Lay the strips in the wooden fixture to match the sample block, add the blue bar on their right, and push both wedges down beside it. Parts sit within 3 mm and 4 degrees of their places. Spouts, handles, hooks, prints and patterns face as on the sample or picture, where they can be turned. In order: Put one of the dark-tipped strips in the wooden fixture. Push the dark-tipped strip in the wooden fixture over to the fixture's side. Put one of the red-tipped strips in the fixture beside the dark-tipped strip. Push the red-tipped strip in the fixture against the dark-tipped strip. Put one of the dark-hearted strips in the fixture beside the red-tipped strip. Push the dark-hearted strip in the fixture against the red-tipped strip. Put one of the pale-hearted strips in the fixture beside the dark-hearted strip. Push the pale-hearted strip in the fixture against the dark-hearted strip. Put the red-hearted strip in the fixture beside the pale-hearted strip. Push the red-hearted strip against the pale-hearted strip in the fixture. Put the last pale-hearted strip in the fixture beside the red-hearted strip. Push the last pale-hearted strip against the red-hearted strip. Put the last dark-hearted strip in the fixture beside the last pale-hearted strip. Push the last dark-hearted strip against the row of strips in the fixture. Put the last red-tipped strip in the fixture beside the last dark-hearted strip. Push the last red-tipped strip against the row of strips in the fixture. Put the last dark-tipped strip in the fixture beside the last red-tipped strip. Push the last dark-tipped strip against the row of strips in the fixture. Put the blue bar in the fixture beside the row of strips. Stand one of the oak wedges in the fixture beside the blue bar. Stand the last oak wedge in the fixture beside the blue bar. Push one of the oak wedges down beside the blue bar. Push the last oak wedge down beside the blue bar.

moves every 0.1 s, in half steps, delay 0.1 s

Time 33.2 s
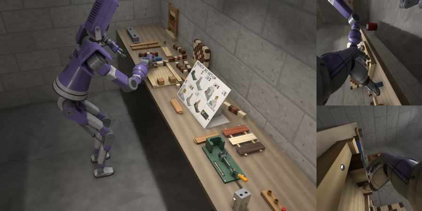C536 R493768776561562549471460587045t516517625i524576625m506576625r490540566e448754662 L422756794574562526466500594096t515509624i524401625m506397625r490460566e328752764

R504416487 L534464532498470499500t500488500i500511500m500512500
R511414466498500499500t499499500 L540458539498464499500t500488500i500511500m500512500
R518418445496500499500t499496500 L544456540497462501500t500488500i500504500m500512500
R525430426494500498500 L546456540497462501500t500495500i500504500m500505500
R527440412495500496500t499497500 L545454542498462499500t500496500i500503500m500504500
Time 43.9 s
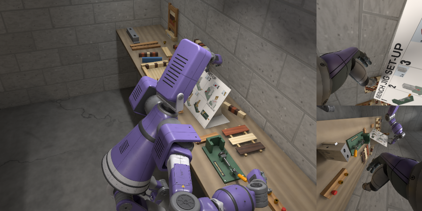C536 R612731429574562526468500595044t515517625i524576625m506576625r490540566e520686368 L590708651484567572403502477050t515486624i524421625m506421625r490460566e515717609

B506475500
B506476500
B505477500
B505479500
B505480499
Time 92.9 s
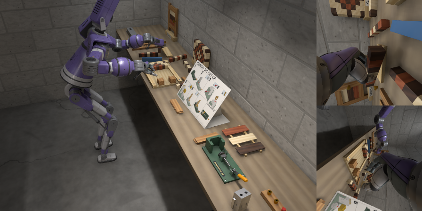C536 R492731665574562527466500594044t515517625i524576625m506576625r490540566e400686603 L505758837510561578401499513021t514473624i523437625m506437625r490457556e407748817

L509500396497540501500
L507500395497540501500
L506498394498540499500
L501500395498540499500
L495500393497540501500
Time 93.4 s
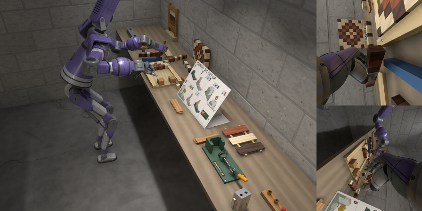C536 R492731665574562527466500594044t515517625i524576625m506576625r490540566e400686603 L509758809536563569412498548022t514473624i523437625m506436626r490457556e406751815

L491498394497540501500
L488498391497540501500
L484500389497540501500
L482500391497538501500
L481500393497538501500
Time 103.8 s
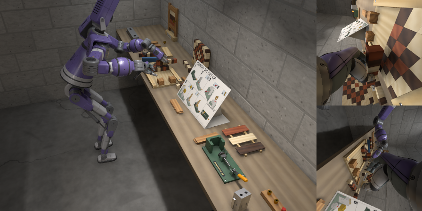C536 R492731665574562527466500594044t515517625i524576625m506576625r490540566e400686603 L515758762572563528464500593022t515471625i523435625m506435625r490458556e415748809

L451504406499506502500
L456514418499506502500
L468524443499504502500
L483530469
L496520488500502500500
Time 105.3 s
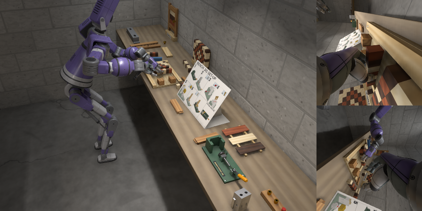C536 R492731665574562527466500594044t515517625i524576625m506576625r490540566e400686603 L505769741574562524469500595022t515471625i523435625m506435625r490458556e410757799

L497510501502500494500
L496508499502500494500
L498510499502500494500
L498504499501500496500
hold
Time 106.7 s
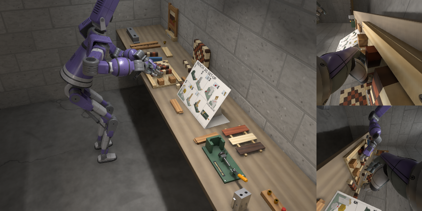C536 R492731665574562527466500594044t515517625i524576625m506576625r490540566e400686603 L504772741577559525469499595026t514473625i524433625m507433626r490458556e407759799

L503484499522498509500t500509500i500491500m500491500r500501505
L503482499528498511500i500493500r500501506
L503482503528498511500t501504500r500501506
L501486509522498509500r500501505
L495490522513500506500
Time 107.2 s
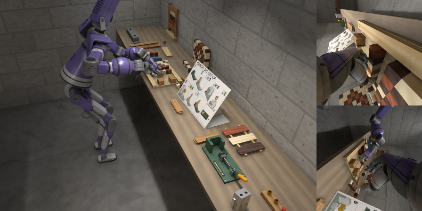C536 R492731665574562527466500594044t515517625i524576625m506576625r490540566e400686603 L505769742572558538469478593043t514482625i524424625m507424626r490459562e415755796

L489496534r500500502
L487498540i500501500r500500501
L489500534r500500501
L491500527
L494502519i500502501
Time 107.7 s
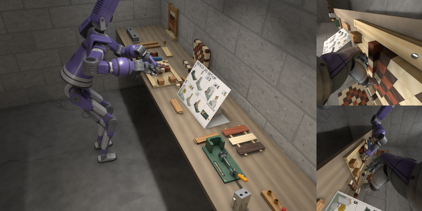C536 R492731665574562527466500594044t515517625i524576625m506576625r490540566e400686603 L502767750571558541470473591044t515482625i524423625m507424626r490460566e414753802

L496500511
Li500502500
hold
hold
L503482499t500503500i500500499m500497500
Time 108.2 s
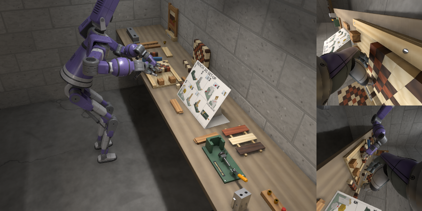C536 R492731665574562527466500594044t515517625i524576625m506576625r490540566e400686603 L501767752571558541470473591045t515482625i524422626m507424626r490460566e413753804

L502462501
L505452529498502499500
L506458563494504498500
L509476594492506497500i500499501
L508490610491506497500
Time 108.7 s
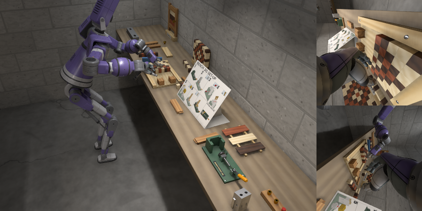C536 R492731665574562527466500594044t515517625i524576625m506576625r490540566e400686603 L503758760572558538471475593049t515485625i524422625m507421626r490460566e414749809

L506500614490506499500i500499500
L504500615490506499500
L495500616491506497500
L486500613491506497500
L473502613490506499500
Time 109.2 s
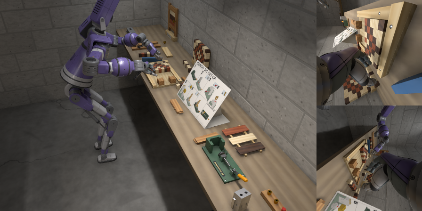C536 R492731665574562527466500594044t515517625i524576625m506576625r490540566e400686603 L503758790575560529476484596050t515485625i524421625m507421626r490460566e400742828

L463502610490508499500
L451500604490508499500
L442500599490506499500
L435502594490506499500
L432504589491508497500
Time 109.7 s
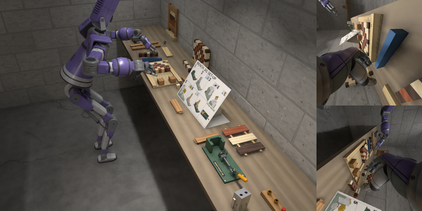C536 R492731665574562527466500594044t515517625i524576625m506576625r490540566e400686603 L490758817577561519482493598050t515485625i524421625m507421626r490460566e381733840

L432508585492506497500
L442514573492506499500
L460524550
L479530527498502499500
L493522508
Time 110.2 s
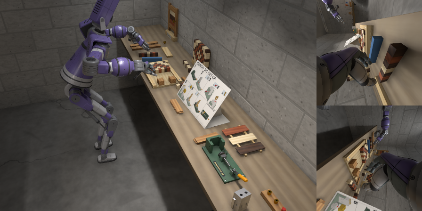C536 R492731665574562527466500594044t515517625i524576625m506576625r490540566e400686603 L476762835579560511487500599050t515485625i524421625m507421626r490460566e366729843

hold
hold
hold
hold
L501516498t500497500i500503500m500503500
L501530498498502499500t500495500i500505500m500506500
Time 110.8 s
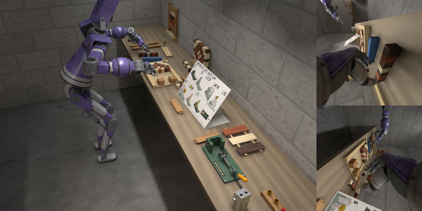C536 R492731665574562527466500594044t515517625i524576625m506576625r490540566e400686603 L476764836579560511487499599050t515485625i524421625m507421626r490460566e365730842

L501538498t500495500
L501538498t500495500i500505500m500506500
L499538497t500495500i500504500m500506500
L498532499i500504500m500506500
L500522500t500495500i500504500m500506500
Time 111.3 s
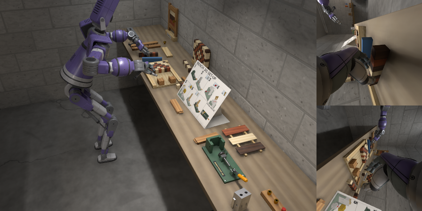C536 R492731665574562527466500594044t515517625i524576625m506576625r490540566e400686603 L476773835580560509488500599034t515478625i524428625m507430626r490460566e366735840

L501514503t500495500i500504501m500506500
Lt500495500i500504501m500506500
L500502500t500495500i500505500m500501500
Lt500500499i500507499
Li500507499
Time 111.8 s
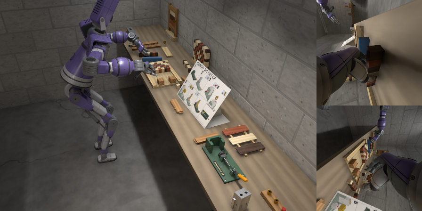C536 R492731665574562527466500594044t515517625i524576625m506576625r490540566e400686603 L476776835580560510488500599024t515473625i524434626m507435626r490460566e366736839

Lt500495499i500502500m499504499
Lt501488498i499502499m499506498r500500498
L500496500t501482496i499504498m499508497r500500497
L500480500i499506498
L501458498t501485496i499507498r500500497e495474515
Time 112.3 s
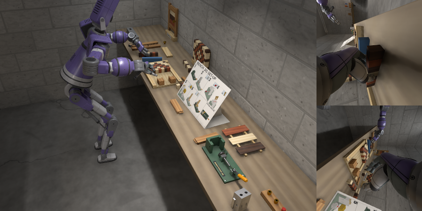C536 R492731665574562527466500594044t515517625i524576625m506576625r490540566e400686603 L476776835579560510488500599022t515472624i524436625m506436626r490460564e366736839

L507436492r500500497
L515424480500498500500
L532438456499496502500r500500497
L549456430499496502500
L560480415499496502500r500499497
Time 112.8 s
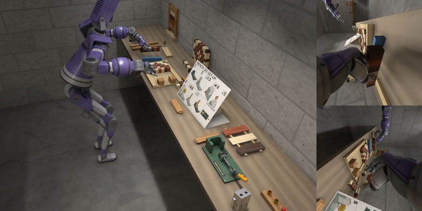C536 R492731665574562527466500594044t515517625i524576625m506576625r490540566e400686603 L480760829579561511486500599021t515472624i524436625m506436626r490460560e368730842

L564492408499494502500
L564498403
L559498404500494500500r500499499
L555498398500494500500
L549498396499494502500
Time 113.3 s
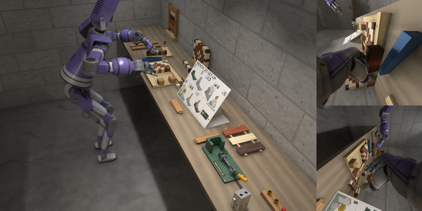C536 R492731665574562526466500594044t515517625i524576625m506576625r490540566e400686603 L497758804577562515481500598021t515472624i524436625m506436626r490458557e385736838

L540498393499494502500t500486496r500499499
L532498391497494501500
L521500391499494502500
L516500389499494502500
L509498385500494500500
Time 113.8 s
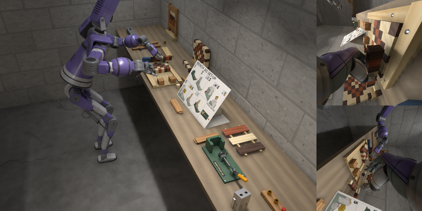C536 R492731665574562526466500594044t515517625i524576625m506576625r490540566e400686603 L506758776575563519476500597021t515472624i524436625m506436626r490457556e402744825

L502498385500494500500
L499500388499494502500
L497500389499496502500
L497506394499496502500
L496514404499496502500
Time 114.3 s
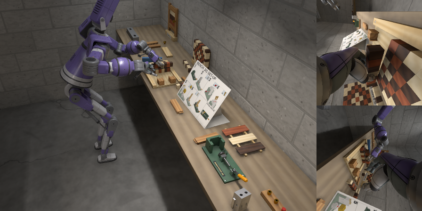C536 R492731665574562526466500594044t515517625i524576625m506576625r490540566e400686603 L507758747573564522471500596021t515472624i524436625m506436626r490457556e414751806

L498524436500496500500
L499528466
L497522489
L499506497
hold
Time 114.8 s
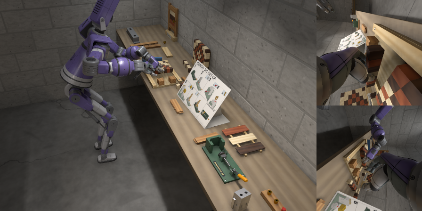C536 R492731665574562527466500594044t515517625i524576625m506576625r490540566e400686603 L507764735573565524468500595021t515472624i524436625m506436626r490457556e416756794

hold
L500508500500504500500
L500518500499506502500
L502522501
L504520501500502500500
L502516501501502498500
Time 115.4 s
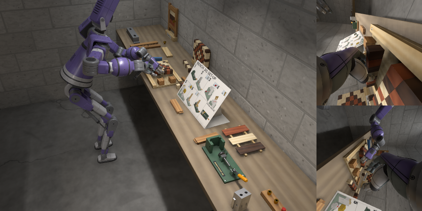C536 R492731665574562527466500594044t515517625i524576625m506576625r490540566e400686603 L507767735573565522471500596021t515472624i524436625m506436626r490457556e415756795

L500516500501500496500
L498514499502500494500
L498512499502500494500
L498508499502500494500
L496508499502500494500
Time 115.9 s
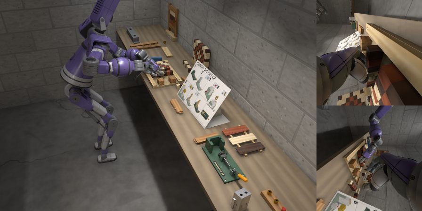C536 R492731665574562527466500594044t515517625i524576625m506576625r490540566e400686603 L507771735575562522472500596021t515472624i524436625m506436626r490457556e413757795

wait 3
L500502500t500493498i499504499m500504498
Lt501500500i500501500m500501500
L499504502t500501500i500499500m500499500
L501504503502500501500t500501500i500498500m500498500
L501500503508498503500t500501500i500497500m500497500
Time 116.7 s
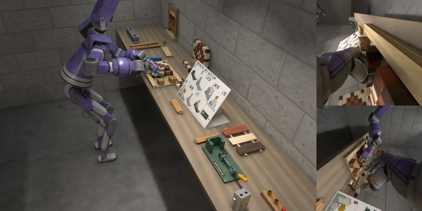C536 R492731665574562527466500594044t515517625i524576625m506576625r490540566e400686603 L507772735577560523472500596024t515474625i524435626m506435626r490457556e411758795

L502490501515498505500t500502500i500497500m500497500
L503484499523498508500t500508500i500492500m500491500r500501504
L502482501528496509500i500491500m500491500r500502506
L501482503529496508500r500502508
L497486508523496506500
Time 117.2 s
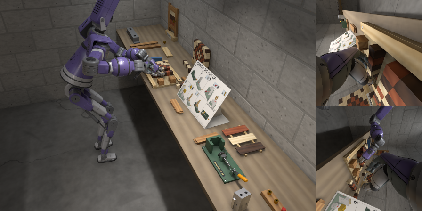C536 R492731665574562527466500594044t515517625i524576625m506576625r490540566e400686603 L507769735572559535470481593041t515481624i524426626m506426626r490459560e417755793

L493492521513498504500r500501504
L489496534r500500502
L489500540
L490500537
L492500525i500501500
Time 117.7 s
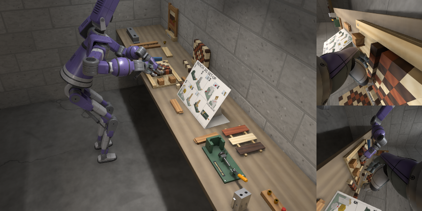C536 R492731665574562527466500594044t515517625i524576625m506576625r490540566e400686603 L505767743571558541469473591044t515483624i524423626m506424626r490460566e418753796

L494500519
L496500511
hold
Li500502499
Li500503499
R501500503t500497500i500503500m500503500 L500498500
R513502511 L500482500i500504500
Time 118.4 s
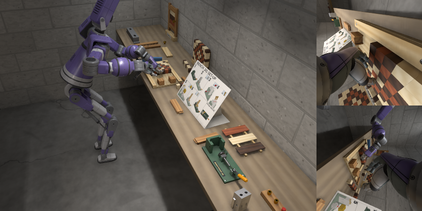C536 R492731665574562527466500594044t515517625i524576625m506576625r490540566e400686603 L504767746571558541469473591045t515483624i524422625m506424626r490460566e416753799

R530504523 L500458500
R553510539 L501428498i499504500
R570516549501500498500 L503410499
R581520554 L500396500i500499500
R585524554 L497394509
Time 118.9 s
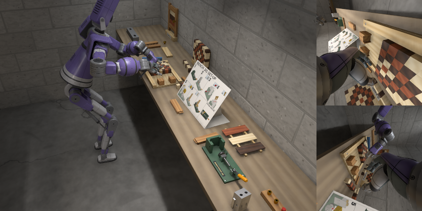C536 R502733673574562527466500594050t515515625i524579625m506579625r490540566e414688604 L504754746571558541469473591043t515483624i523426625m506424626r490460566e422748799

R590528553501498498500 L487406538498500499500e523454531
R590530551 L477430568494500498500i500499500e496466558
R593532550 L470462596492498499500
R592534547 L467492607492498499500
R590536545 L467518607492500497500
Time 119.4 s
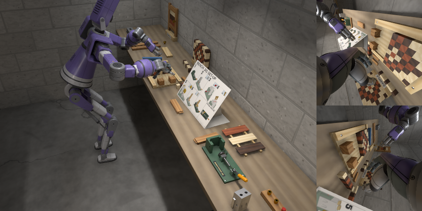C536 R526740686574561528465500594050t515515625i524579625m506579625r490540566e440699612 L499733758571558539469476592044t515483624i524424625m506424626r490460566e424739809

R592536545 L465530606492500497500
R589538542e574534569 L462534601494498498500
R584544540e566532573 L458536600494498498500
R570556532e553536568 L450536599492500499500
R547566522e536538556 L445532596492500499500
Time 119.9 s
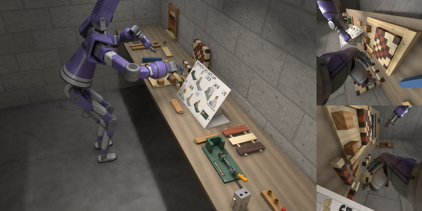C536 R549751698574561528465499594050t515515625i524579625m506579625r490540566e460710630 L489740785572559536468483593044t515483624i524424625m506424626r490460566e399742828

R526558511 L438526591494498498500
R510544501 L429524586494498498500
R503526499 L420520581492498497500e365440537
L422514571494498498500e372422529
R500500500501500498500 L428510558496500501500e393418519
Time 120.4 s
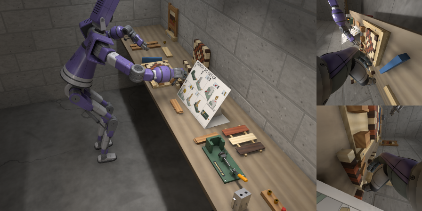C536 R556763701574561528465500594050t515515625i524579625m506579625r490540566e465717639 L472747808573560532467490594044t515483624i524424625m506424626r490460566e364733841

L437506542496500501500e417454498
L441506537e427514472
L429504542496500499500e421552446
L410504550494498498500e414558429
L396504554494498500500e413556419
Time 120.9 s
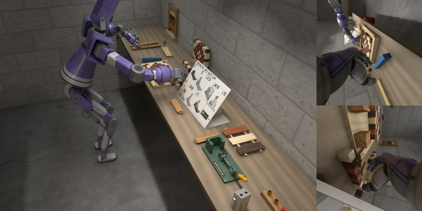C536 R556764701575560528465500594050t515515625i524579625m506579625r490540566e465717639 L454748820574561529468494594044t515483624i524424625m506424626r490460566e341727837

L394504553496498501500
L401504551496498501500
L408508548496498501500
L427514537
L453520522497500501500
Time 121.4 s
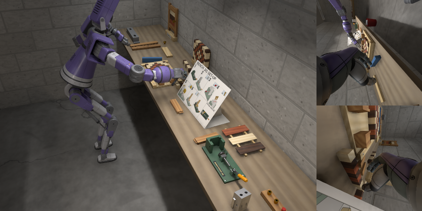C536 R556763701575560528465500594050t515515625i524579625m506579625r490540566e465717639 L428748834575561527467499594044t515483624i524424625m506424626r490460566e322738817

L475518513
L490510505
hold
hold
R500514500t500502500i500499500m500499500
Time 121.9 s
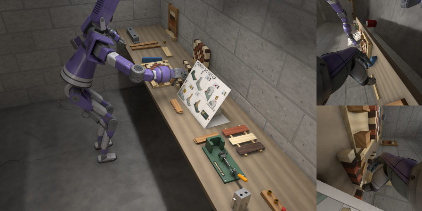C536 R556763701575560528465500594050t515515625i524579625m506579625r490540566e465717639 L421751837574561527467500594044t515483624i524424625m506424626r490460566e320740812

R502528501t500506500i500495500m500495500
R501540503
R500540500t500505500i500495500m500495500
R500538500t500504500i500495500m500495500
R500530500t500504500i500495500m500495500
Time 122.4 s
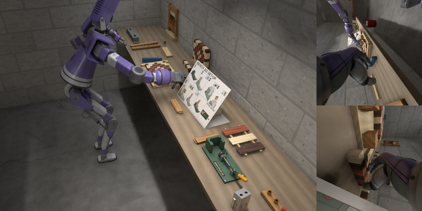C536 R556771702575560528465500594038t515521625i524574625m506574625r490540566e465721641 L421751837574561527467500594044t515483624i524424625m506424626r490460566e320740813

R500522500t500504500i500495500m500495500
R500514500t500505500i500495500m500495500
Rt500505500i500495500m500495500
R500502500t500505500i500495500m500495500
Rt500505500i500495500m500495500
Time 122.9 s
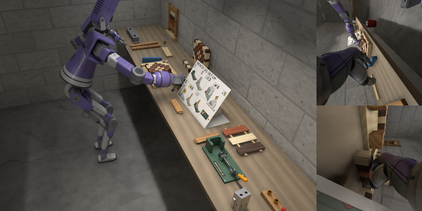C536 R556776702575560528465500594025t515527625i524566626m506566625r490540566e465724643 L421751837574561527467500594044t515483624i524424625m506424626r490460566e320740813

Rt500503499i500499500m500499500
Rt500509498i499497499m500498499r500500498
Rt501514496i499495498m500496498r500500497
R500498500t501514496m500495497
R500482500t501514496i499493498m500493497r500500497
R500460500r500500497e503472484
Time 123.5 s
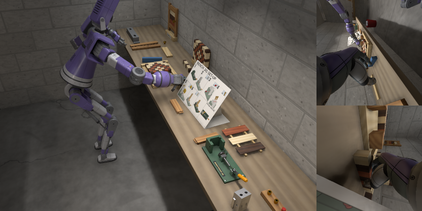C536 R556775702575560528465500594022t515529624i524565625m507565625r490540563e465724643 L421751837574561527467500594044t515483624i524424625m506424626r490460566e320740813

R498434506i499492498m499493498
R492422516499500502500r500500497
R482432547
R469454574499502504500r500501497
R445478583499502504500e501468490
